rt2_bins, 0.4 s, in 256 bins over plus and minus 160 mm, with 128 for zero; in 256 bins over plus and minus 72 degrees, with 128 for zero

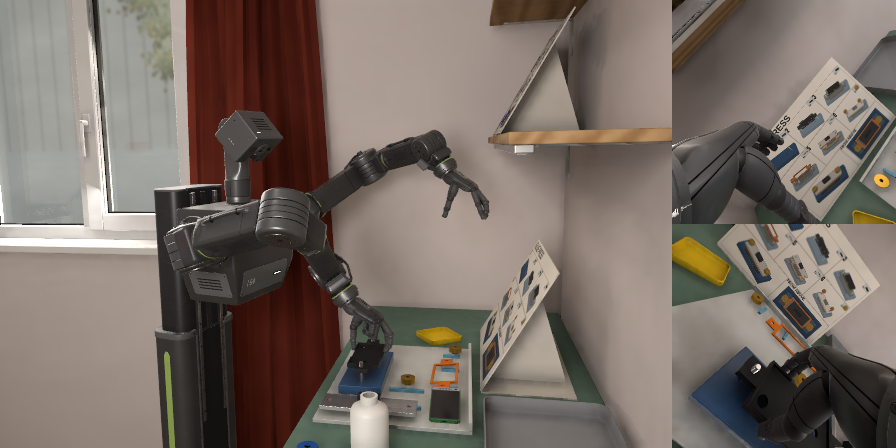R 414 -11 66, 2 -8 -100, 97 25 0, 62, tips 13 3 104, 20 78 106, 5 78 105, -8 36 47, -18 35 43. L 559 270 344, 0 0 -100, -100 0 0, 81, tips 13 10 103, 18 -89 104, 3 -90 105, -11 -90 102, -24 -88 86. Base. Camera 939 -1207 527, -45 88 -13, 89 45 -2

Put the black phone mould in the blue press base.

0 128 128 125 128 128 128 106 128 128 128 128 128 128 128 128 128 128 128 128 128 128 128 128 128 128 128 128 128 0 128 128 128 128 128 128 128 128 128 128 128 128 128 128 128 128 128 128
